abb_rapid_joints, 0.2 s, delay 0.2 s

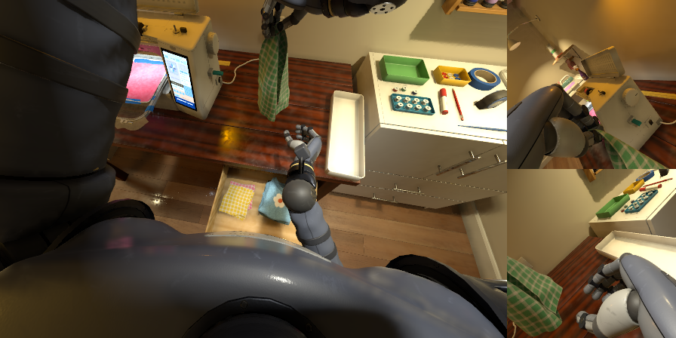R joints -12 4 -40 133 -52 -61 118, 448 -47 376, 77 53 -34, 57 -82 0, 24, tips 15 27 125, 21 66 125, 4 66 125, -13 67 122, -28 69 109. L joints 124 -8 -119 76 84 -115 128, 568 48 579, 22 43 -88, -40 -78 -48, 0, tips 16 -44 124, 22 -52 126, 4 -44 124, -13 -47 122, -27 -49 109. Torso joints 659. Base. Camera 110 11 802, 41 8 -91, 19 -98 0
T_ROB_R: MoveAbsJ [-12.4,4.2,-40.1,132.9,-52.2,-61.4,118.0], vmax, fine, tool0;
T_ROB_R: g_MoveTo 23.9;
T_ROB_R: Set_thumb [15.1,27.1,124.8];
T_ROB_R: Set_index [20.8,66.0,125.1];
T_ROB_R: Set_middle [4.4,65.8,125.3];
T_ROB_R: Set_ring [-12.9,66.5,121.9];
T_ROB_R: Set_little [-27.8,68.8,108.9];
T_ROB_L: MoveAbsJ [124.1,-8.5,-119.2,76.0,83.7,-115.3,127.6], vmax, fine, tool0;
T_ROB_L: g_MoveTo 0.0;
T_ROB_L: Set_thumb [15.7,-43.6,124.2];
T_ROB_L: Set_index [21.9,-52.3,126.2];
T_ROB_L: Set_middle [4.2,-44.2,123.7];
T_ROB_L: Set_ring [-12.9,-46.7,121.7];
T_ROB_L: Set_little [-27.1,-49.0,109.1];
Set_torso [658.7];
Set_base [0.0,0.0,0.0];

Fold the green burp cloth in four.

T_ROB_R: g_MoveTo 23.6;
T_ROB_R: Set_thumb [15.3,27.0,124.8];
T_ROB_R: Set_index [20.8,65.8,125.2];
T_ROB_R: Set_little [-27.7,68.6,108.9];
T_ROB_L: Set_thumb [20.6,-79.6,103.3];
T_ROB_L: Set_index [18.6,-27.6,113.7];
T_ROB_L: Set_middle [5.5,-36.4,119.0];
T_ROB_L: Set_little [-27.0,-49.0,109.1];
Set_base [0.2,0.0,0.0];
